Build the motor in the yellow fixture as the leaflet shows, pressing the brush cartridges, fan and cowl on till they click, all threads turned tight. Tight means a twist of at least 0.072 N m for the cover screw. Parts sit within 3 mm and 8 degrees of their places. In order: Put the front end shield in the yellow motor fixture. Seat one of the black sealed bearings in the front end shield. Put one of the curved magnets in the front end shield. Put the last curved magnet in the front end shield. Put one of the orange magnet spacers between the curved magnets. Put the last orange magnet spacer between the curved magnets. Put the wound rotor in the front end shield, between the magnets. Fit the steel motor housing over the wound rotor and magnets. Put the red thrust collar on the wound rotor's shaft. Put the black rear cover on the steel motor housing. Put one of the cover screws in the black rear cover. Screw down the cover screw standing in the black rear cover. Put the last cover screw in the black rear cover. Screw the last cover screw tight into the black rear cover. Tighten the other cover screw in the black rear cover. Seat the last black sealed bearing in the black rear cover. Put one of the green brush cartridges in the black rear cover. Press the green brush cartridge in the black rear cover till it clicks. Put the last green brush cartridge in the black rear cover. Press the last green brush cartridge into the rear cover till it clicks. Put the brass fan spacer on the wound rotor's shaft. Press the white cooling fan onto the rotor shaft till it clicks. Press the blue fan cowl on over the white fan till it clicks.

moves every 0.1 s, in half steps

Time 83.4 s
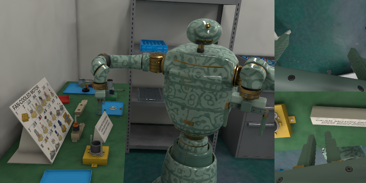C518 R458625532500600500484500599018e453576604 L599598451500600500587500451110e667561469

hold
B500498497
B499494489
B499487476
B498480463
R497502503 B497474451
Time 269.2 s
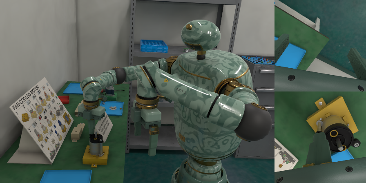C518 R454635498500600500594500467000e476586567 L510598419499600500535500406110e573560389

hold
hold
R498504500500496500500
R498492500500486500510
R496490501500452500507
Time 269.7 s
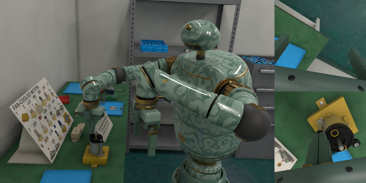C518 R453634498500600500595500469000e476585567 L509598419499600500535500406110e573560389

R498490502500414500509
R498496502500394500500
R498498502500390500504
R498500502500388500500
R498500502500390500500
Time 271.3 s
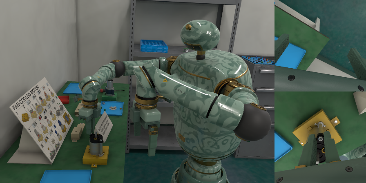C518 R452635499500600500536500593015e475576568 L510598419499600500535500406110e573560389

R502510500
hold
R502502502500500500485
hold
hold
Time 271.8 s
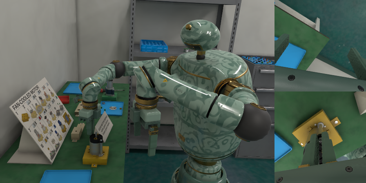C518 R452636499500600500536500593008e475577567 L510598419499600500535500406110e573560389

hold
R500502500500502500500
R500502502500514500500
R500502502500528500500
R502502502500540500500
R502502502500548500500
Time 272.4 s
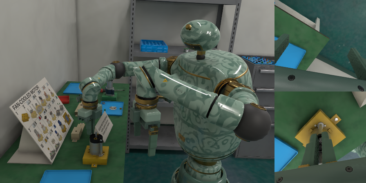C518 R452636499500600500556500583008e475578568 L510598419499600500535500406110e573560389

R502502502500550500500
R502502502500550500500
R502502502500552500500
R502502502500550500500
R502502502500544500500
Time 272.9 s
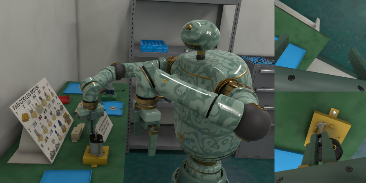C518 R453636500500600500586500551008e475580568 L510598419499600500535500406110e573560389

R502502502500538500500
R502502500500524500500
hold
hold
hold
R500500500
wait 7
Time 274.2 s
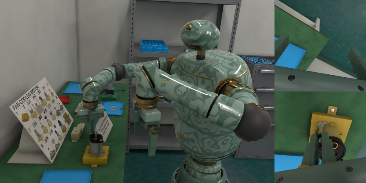C518 R453636500500600500592500539008e476581568 L510598419499600500535500406110e573560389

R500500500500500500510
R500500500500500500506
R502498500500494500500
R500500500500472500500
R500500500500446500500
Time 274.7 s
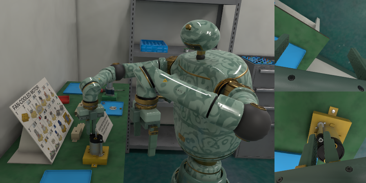C518 R453636499500600500586500551014e475581568 L510598419499600500535500406110e573560389

R498500500500426500500
R498500500500418500500
R500500498500422500500
R500500498500436500486
R500502500500464500500
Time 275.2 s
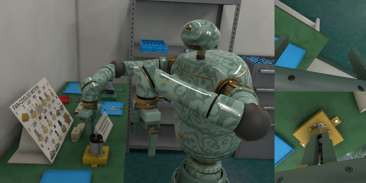C518 R452636499500600500541500591009e475577568 L510598419499600500535500406110e573560389

hold
hold
R502502502500504500500
R502502502500516500500
R502502502500530500500
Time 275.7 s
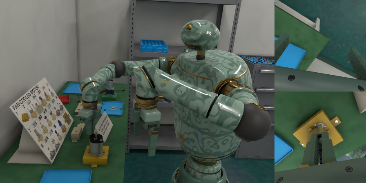C518 R452636499500600500542500591008e475577568 L510598419499600500535500406110e573560389

R502502502500542500500
R503502503500548500500
R501502504500552500500
R501502504500554500500
R503502503502552500500
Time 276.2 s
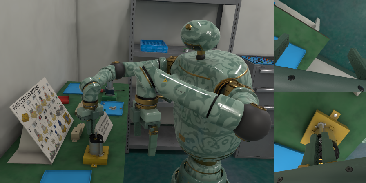C518 R453636499500600499573501568008e475579568 L510598419499600500535500406110e573560389

R502502502500550500500
R502502502500546500500
R502502502500538500500
R502502502500524500500
hold
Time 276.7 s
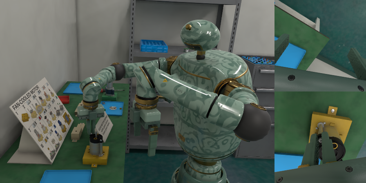C518 R453636500500600500592500539008e475581569 L510598419499600500535500406110e573560389

hold
R500502500500502500510
R500502500500502500506
hold
hold
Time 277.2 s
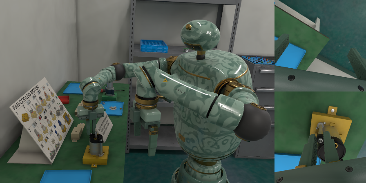C518 R453636500500600500592500539014e475581568 L510598419499600500535500406110e573560389

hold
R500500500500484500500
R500500500500458500500
R500500500500436500500
R500500498500422500500
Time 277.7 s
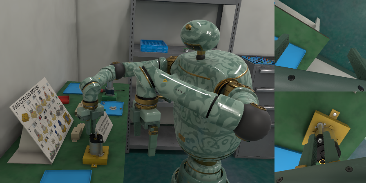C518 R453636500500600500574500568014e475579568 L510598419499600500535500406110e573560389

R500500498500420500500
R500500498500426500486
R500500500500450500500
R500500500500478500500
R500500502
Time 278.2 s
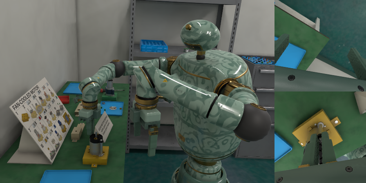C518 R452636499500600500536500593008e475576568 L510598419499600500535500406110e573560389

hold
hold
R500500502502510500500
R501500504500520500500
R500500502500528500500
R500500502500532500500
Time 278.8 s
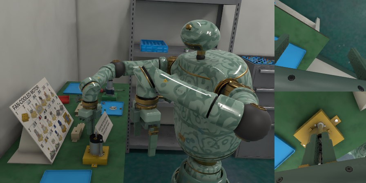C518 R452636499500600499545500590008e475577568 L510598419499600500535500406110e573560389

R502500502500526500500
R502500502500516500500
R502500502500512500500
R502500502500512500500
R500500502500512500500
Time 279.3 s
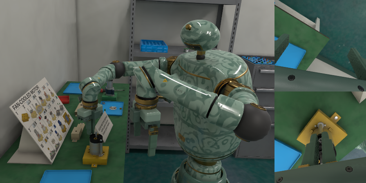C518 R452636499500600499560500580008e475578568 L510598419499600500535500406110e573560389

R500500502502512500500
R502500502500520500500
R502500502500530500500
R502500502500534500500
R502500502500532500500
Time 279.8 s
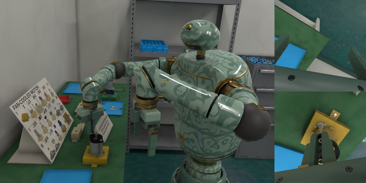C518 R453636500500600500576500564008e475579568 L510598419499600500535500406110e573560389

R500498500500492500500
hold
hold
hold
hold
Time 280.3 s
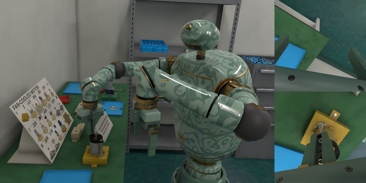C518 R453636499500600500574500567008e475578568 L510598419499600500535500406110e573560389

R502498502500500500510
R502498502500500500506
hold
R500500500
R500494500
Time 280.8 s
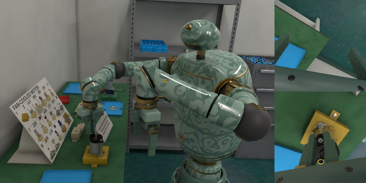C518 R453636500500600500574500567014e475578568 L510598419499600500535500406110e573560389

R500478500
R502458500
R502436500
R501426516500498500503
R496434560500490500500
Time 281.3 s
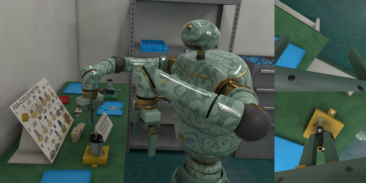C518 R453622502500600500573500568017e475571569 L510598419499600500535500406110e573560389

R495454603500484500500
R495474628500482500500
R495488632500480500500
R497496631502480498500
R496500634502480498504
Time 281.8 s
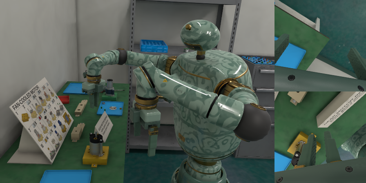C518 R451617531500600499562501579017e478566599 L510598419499600500535500406110e573560389

R496502636502480500500
R496500634502480500500
R496498634502480498500
R496500634502480498503
R496502634500480500500
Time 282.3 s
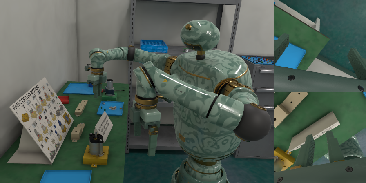C518 R450617570500600499545501589024e492566625 L510598419499600500535500406110e573560389

R496502634500480500500
R494500634502480500500
R494500634502480500504
R496500634502480500500
R494500634502480500500
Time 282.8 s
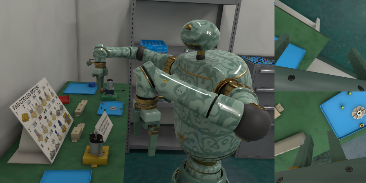C518 R449617605500600499528501596028e509569641 L510598419499600500535500406110e573560389

R494500634502480500500
R495504630502480500503
R496516626502482500500
R496534617500484500500
R495554601500486502500
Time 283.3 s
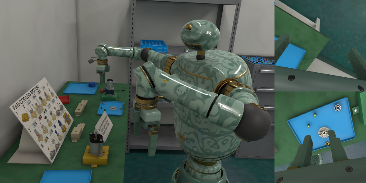C518 R448622637501600499512501599031e518572647 L510598419499600500535500406110e573560389

R495572583502488502500
R498584560502490502500
R499592541502494502500
R500594527502496500500
R499588515
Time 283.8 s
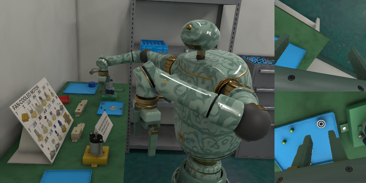C518 R447645649501600500505500600031e518574647 L510598420499600500535500406110e573560389

R499568506
R500546502500500502500
R502522500
hold
hold
hold
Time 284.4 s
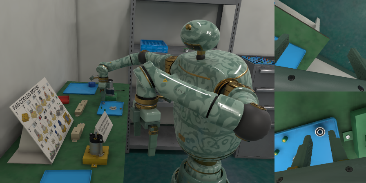C518 R447653650500600500505500600031e515575645 L510598420499600500535500406110e573560389

hold
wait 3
R502514498
R503528497
R502534500
R502530502
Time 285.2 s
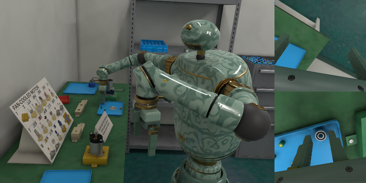C518 R447658649500600500505500600031e514576645 L510598420499600500535500406110e573560389

R502518502
hold
hold
hold
R500498500500500502481
hold
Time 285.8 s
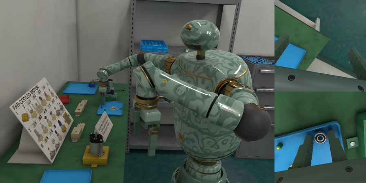C518 R447660649500600500505500600019e514577644 L510598419499600500535500406110e573560389

R500498500500500500500
hold
R500490500
R502472500
R502446500
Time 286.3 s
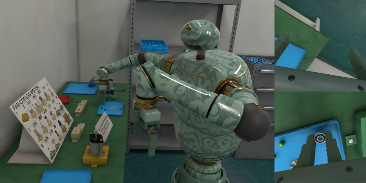C518 R447656649500600500505500600019e514576645 L510598420499600500535500406110e573560389

R502418500
R500394498
R500378498
R503378483
R505386454
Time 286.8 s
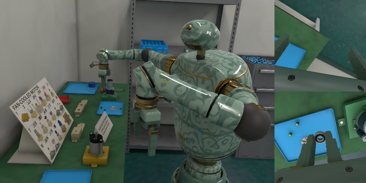C518 R447628647499600500505500600019e520573648 L510598420499600500535500406110e573560389

R508408421
R510438394
R511466377500498498500
R511484371
R512494366498498500500
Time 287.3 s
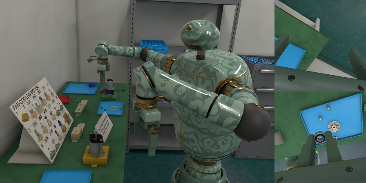C518 R449616621500600501504499600019e516571646 L510598419499600500535500406110e573560389

R512498366498498500500
R514500366e448492468
R512502366498498498500e445486463
R512500366
R513500368
